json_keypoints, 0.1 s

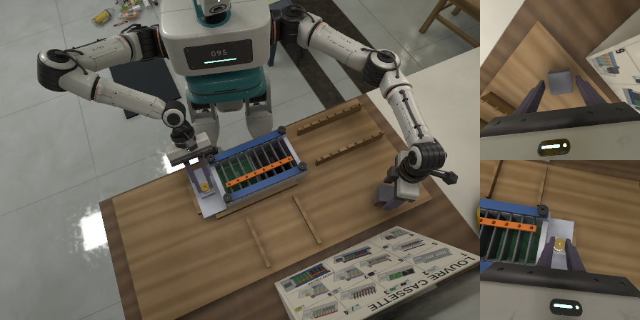R 480 -100 80, 49 15 -86, 29 -96 1, 27. L 574 463 57, -1 0 -100, 95 -32 -1, 80. Base. Camera 869 39 1006, -45 -2 -89, 10 99 -7
{"right": {"points": [421.1, -118.0, 182.8, 473.5, -78.1, 79.9, 487.2, -122.9, 80.1]}, "left": {"points": [574.6, 463.1, 176.9, 620.9, 447.1, 56.6, 526.6, 479.5, 57.3]}, "base": [0.0, 0.0, 0.000]}

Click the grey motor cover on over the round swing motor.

{"right": {"points": [420.9, -118.1, 181.4, 473.4, -79.6, 78.2, 486.2, -121.4, 78.4]}, "left": {"points": [574.6, 463.1, 171.9, 620.9, 447.1, 51.6, 526.6, 479.5, 52.3]}}
